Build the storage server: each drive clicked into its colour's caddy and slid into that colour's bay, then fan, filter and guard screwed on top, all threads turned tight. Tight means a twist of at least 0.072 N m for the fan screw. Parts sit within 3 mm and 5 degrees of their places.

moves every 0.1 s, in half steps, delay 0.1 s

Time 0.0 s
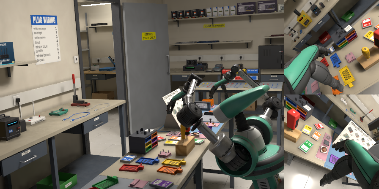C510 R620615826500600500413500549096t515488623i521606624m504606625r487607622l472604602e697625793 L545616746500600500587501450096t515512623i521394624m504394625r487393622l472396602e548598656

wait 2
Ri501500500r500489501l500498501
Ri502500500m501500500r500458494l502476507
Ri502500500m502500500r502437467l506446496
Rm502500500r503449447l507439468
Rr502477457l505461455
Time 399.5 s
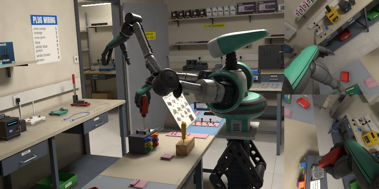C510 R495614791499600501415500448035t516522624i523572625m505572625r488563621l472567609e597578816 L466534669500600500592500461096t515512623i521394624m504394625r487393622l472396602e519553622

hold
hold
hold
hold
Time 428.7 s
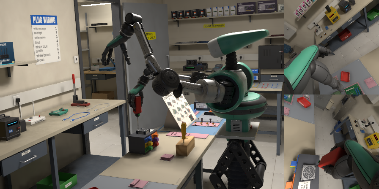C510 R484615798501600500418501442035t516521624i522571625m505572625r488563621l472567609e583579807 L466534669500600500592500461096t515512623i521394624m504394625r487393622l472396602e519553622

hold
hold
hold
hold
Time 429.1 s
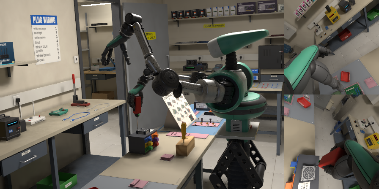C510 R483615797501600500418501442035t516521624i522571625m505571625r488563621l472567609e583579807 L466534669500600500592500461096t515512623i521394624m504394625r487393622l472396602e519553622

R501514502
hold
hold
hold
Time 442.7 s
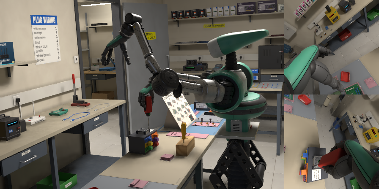C510 R501615802502600501414502449035t516521624i522571625m505572625r488563621l472567609e601583817 L466534669500600500592500461096t515512623i521394624m504394625r487393622l472396602e519553622

R501506502500502500500r501499500
R501506502500502500500
R501506502500504500500
Rr501501500
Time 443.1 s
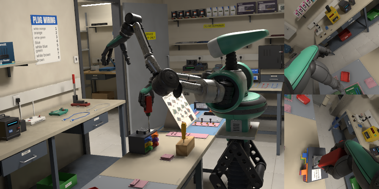C510 R501615802501600501413502450035t516521624i522571625m505572625r488563622l472567609e602583818 L466534669500600500592500461096t515512623i521394624m504394625r487393622l472396602e519553622

R501506502500502498500
R500506502500502498500
Rr501499500
R502506500502504499500
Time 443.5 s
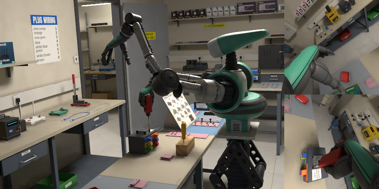C510 R501615802502600501412502452035t516521624i522571625m505572625r488564622l472567609e602583818 L466534669500600500592500461096t515512623i521394624m504394625r487393622l472396602e519553622

hold
Rr501502500
R501504502500502500500
hold
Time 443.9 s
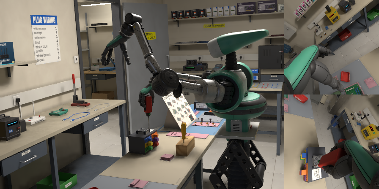C510 R501615802502600501412502453035t516521624i522571625m505572625r488564622l472567609e602583818 L466534669500600500592500461096t515512623i521394624m504394625r487393622l472396602e519553622

R500506502500504500500r501498499
hold
Rr501497499
R502506500502502499500
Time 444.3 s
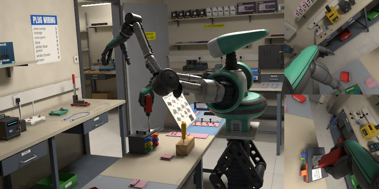C510 R501615802501600501411502455035t516521624i522571625m505572625r488564621l472567609e603583818 L466534669500600500592500461096t515512623i521394624m504394625r487393622l472396602e519553622

hold
R500504502500504498500
hold
R501506502500502500500r501499500
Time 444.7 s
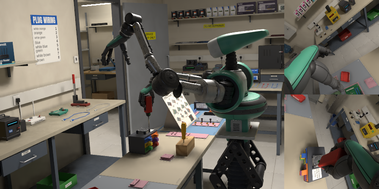C510 R501615802502600501410502457035t516521624i522571625m505572625r488563621l472567609e603583818 L466534669500600500592500461096t515512623i521394624m504394625r487393622l472396602e519553622

R502506500502502500500
hold
R500504502500502498500r501501500
R500506502500504500500
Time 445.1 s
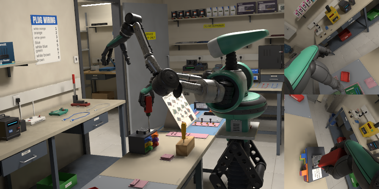C510 R501615802502600501409502458035t516521624i522571625m505572625r488564622l472567609e603583818 L466534669500600500592500461096t515512623i521394624m504394625r487393622l472396602e519553622

hold
Rr501498499
R501504502500502498500
R501504502500504498500
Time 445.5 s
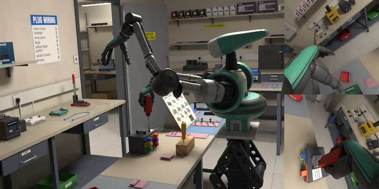C510 R501615802501600501409502459035t516521624i522571625m505572625r488564621l472567609e603583818 L466534669500600500592500461096t515512623i521394624m504394625r487393622l472396602e519553622

hold
R501506502502502500500
R501506502502504500500
hold
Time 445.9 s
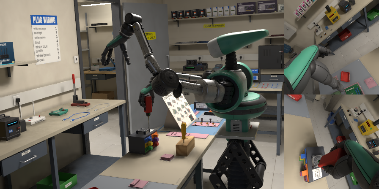C510 R501615802501600501408502461035t516521624i522571625m505572625r488564621l472567609e604583818 L466534669500600500592500461096t515512623i521394624m504394625r487393622l472396602e519553622

R501504502500502498500
R500506502500502498500
hold
R501504502500504500500
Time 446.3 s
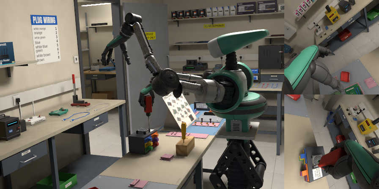C510 R501615802502600501407502463035t516521624i522571625m505572625r488564621l472567609e603582818 L466534669500600500592500461096t515512623i521394624m504394625r487393622l472396602e519553622

hold
R501506502
hold
hold
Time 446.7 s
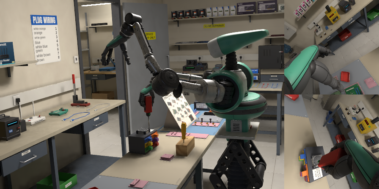C510 R501615802501600501407502464035t516521624i522571625m505572625r488564621l472567609e604583818 L466534669500600500592500461096t515512623i521394624m504394625r487393622l472396602e519553622

hold
R501500502502496499500
R501494502502492499500
R500492502500488500500
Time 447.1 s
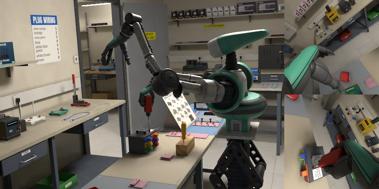C510 R501615802502600501407502462035t516521624i522571625m505572625r488564621l472567609e603582818 L466534669500600500592500461096t515512623i521394624m504394625r487393622l472396602e519553622

R500490500500488500500
hold
hold
hold
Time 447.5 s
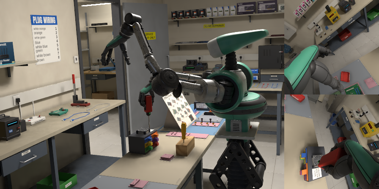C510 R501615803502600501410503457035t516521624i522571625m505572625r488564621l472567609e603582818 L465534670500600500592500461096t515512623i521394624m504394625r487393622l472396602e519553622

hold
R500488500500498502500
R500478500500496502500
R500480500500492502500
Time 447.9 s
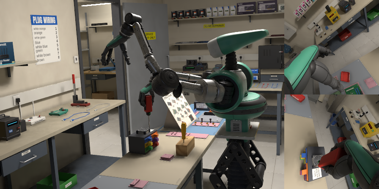C510 R501613802502600501410502456035t516521624i522571625m505572625r488563621l472567609e602582818 L465534670500600500592500461096t515512623i521394624m504394625r487393622l472396602e519553622

R499490498500488500500
R498500500500488500500
R500506500500492500500
hold
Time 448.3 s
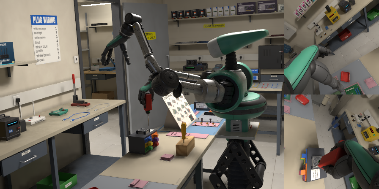C510 R501612802501600501414502449035t516521624i522571625m505572625r488563621l472567609e601582817 L465534669500600500592500461096t515512623i521394624m504394625r487393622l472396602e519553622

hold
hold
hold
R500502498502502500500
R500506498
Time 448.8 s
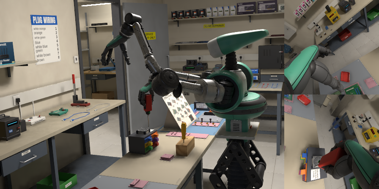C510 R501613802501600501414502449035t516521624i522571625m505572625r488563621l472567609e601582817 L465534669500600500592500461096t515512623i521394624m504394625r487393622l472396602e519553622

R500508500502502500500
R502504500
R502506500500502500500
hold
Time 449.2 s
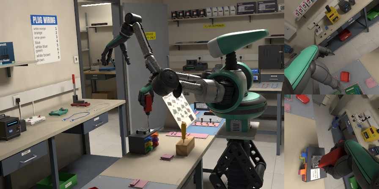C510 R501614802501600503413502450035t516521624i522571625m505572625r488563621l472567609e602583818 L466534669500600500592500461096t515512623i521394624m504394625r487393622l472396602e519553622

R500506500500504500500
hold
R500504502500502498500
R500504502500502498500
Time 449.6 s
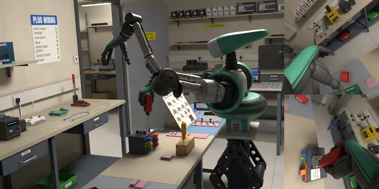C510 R501614802501600502412502452035t516521624i522571625m505572625r488563621l472567609e602583818 L466534669500600500592500461096t515512623i521394624m504394625r487393622l472396602e519553622

hold
R502506500500502500500
hold
R501504502500502498500
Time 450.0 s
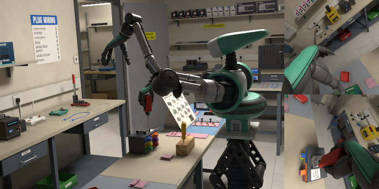C510 R501614802501600502412502453035t516521624i522571625m505572625r488563621l472567609e602583818 L465534669500600500592500461096t515512623i521394624m504394625r487393622l472396602e519553622

R501504502500502498500
hold
R500502500
hold
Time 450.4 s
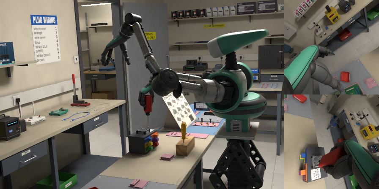C510 R501614802501600502411502454035t516521624i522571625m505572625r488563621l472567609e602583818 L465534669500600500592500461096t515512623i521394624m504394625r487393622l472396602e519553622

R502504500502502500500
hold
R502504500500502498500
R500504500500504498500
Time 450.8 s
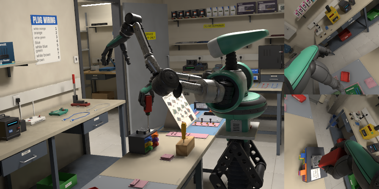C510 R501614802500600503411501455035t516521624i522571625m505572625r488563621l472567609e603583818 L466534669500600500592500461096t515512623i521394624m504394625r487393622l472396602e519553622

hold
R501504502500502498500
R501504502500502498500
hold
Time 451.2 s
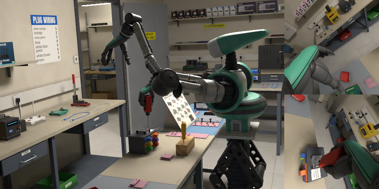C510 R501614802501600502410502456035t516521624i522571625m505572625r488563621l472567609e603583818 L466534669500600500592500461096t515512623i521394624m504394625r487393622l472396602e519553622

R501504502500504500500
hold
R501504502500502498500
R500504500500502498500
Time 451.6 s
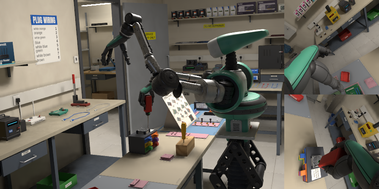C510 R501614802500600502409501458035t516521624i522571625m505572625r488563621l472567609e603583818 L466534669500600500592500461096t515512623i521394624m504394625r487393622l472396602e519553622

hold
R500504500500502498500
R501504502500504498500
hold
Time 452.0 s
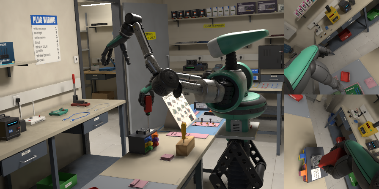C510 R501615802501600502409502459035t516521624i522571625m505572625r488563621l472567609e603583818 L466534669500600500592500461096t515512623i521394624m504394625r487393622l472396602e519553622

hold
R502506500500502500500
R502504500500504500500
R501504502500504498500
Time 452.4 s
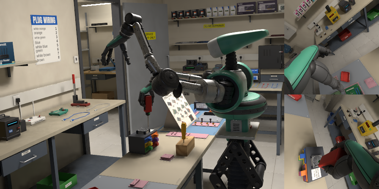C510 R501615802500600502408501461035t516521624i522571625m505572625r488563621l472567609e604583818 L466534669500600500592500461096t515512623i521394624m504394625r487393622l472396602e519553622

R500504502
R500504502500502498500
hold
R502504500500504498500
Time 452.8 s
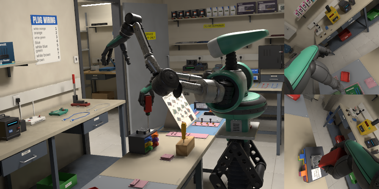C510 R500615802501600502407502463035t516521624i522571625m505572625r488563621l472567609e603583818 L466534669500600500592500461096t515512623i521394624m504394625r487393622l472396602e519553622

hold
hold
R501504502500502500500
hold
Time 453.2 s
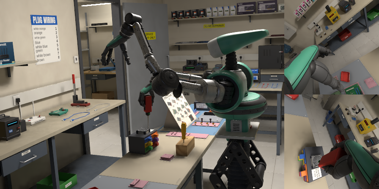C510 R501615802501600502407502464035t516521624i522571625m505572625r488563621l472567609e604583818 L466534669500600500592500461096t515512623i521394624m504394625r487393622l472396602e519553622

R501506502500504498500
hold
R500504500
R500504500500502498500
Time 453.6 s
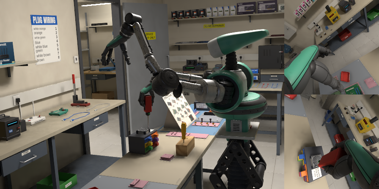C510 R501615802501600502406501466035t516521624i522571625m505572625r488563621l472567609e604583818 L466534669500600500592500461096t515512623i521394624m504394625r487393622l472396602e519553622

hold
R502504500502502499500
hold
R502504500500502500500
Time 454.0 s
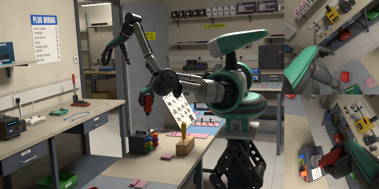C510 R501615802501600503406502467035t516521624i522571625m505572625r488563621l472567609e604583818 L466534669500600500592500461096t515512623i521394624m504394625r487393622l472396602e519553622

R501504502
hold
hold
R501500502500494498500
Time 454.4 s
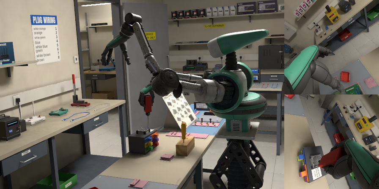C510 R501615802500600502405501468035t516521624i522571625m505572625r488563621l472567609e604583819 L466534669500600500592500461096t515512623i521394624m504394625r487393622l472396602e519553622

R502494500500490498500
R500492500500488498500
R500492500500490500500
R502492500500494500500m500479491r501499500
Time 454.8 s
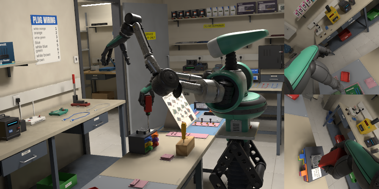C510 R501614802501600502408502461035t516521624i522571625m505572625r488563621l472567609e603583818 L465534670500600500592500461096t515512623i521394624m504394625r487393622l472396602e519553622

R502494500
hold
Rr501501500
hold
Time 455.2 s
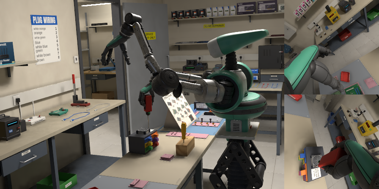C510 R501614803501600502408502460035t516521624i522571625m505572625r488563621l472567609e603583818 L465534670500600500592500461096t515512623i521394624m504394625r487393622l472396602e519553622

R500488498500498500500
R500480498500496500500r501499500
R500480498500490500500
R500490498500486500500
R500496500500486498500r501501500
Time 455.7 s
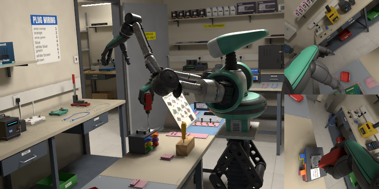C510 R501611802501600502411502455035t516521624i522571625m505572625r488563622l472567609e602582818 L465534670500600500592500461096t515512623i521394624m504394625r487393622l472396602e519553622

R500500500500488498500
R500504500500492500500
R502508499r501499500
R502506499500498500500
